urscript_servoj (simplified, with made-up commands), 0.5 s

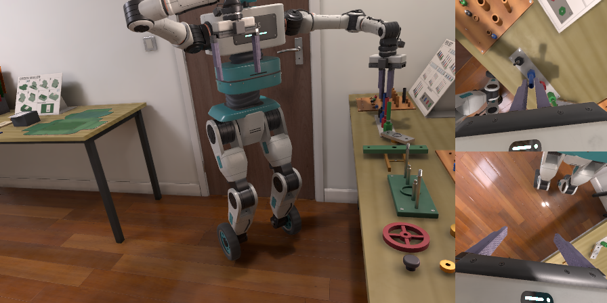R joints 120 50 -98 113 -66 97 -117, 388 -209 1076, 0 0 -100, 0 100 0, 128. L joints 59 77 -66 102 82 -85 -50, 410 437 860, 0 0 -100, 96 29 -1, 18. Torso joints 360. Base. Camera 1389 -687 1264, -86 34 -39, 42 90 -13
right: servoj([2.1028, 0.8708, -1.7099, 1.9692, -1.1517, 1.6880, -2.0424])
right: rq_move(0)
left: servoj([1.0283, 1.3437, -1.1503, 1.7753, 1.4385, -1.4905, -0.8697])
left: rq_move(218)
set_torso([0.360])
set_base([0.000, 0.000, 0.0000])

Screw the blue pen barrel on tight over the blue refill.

left: servoj([1.0258, 1.3487, -1.1486, 1.7794, 1.4400, -1.4841, 0.2342])
set_base([0.000, 0.000, 0.0001])
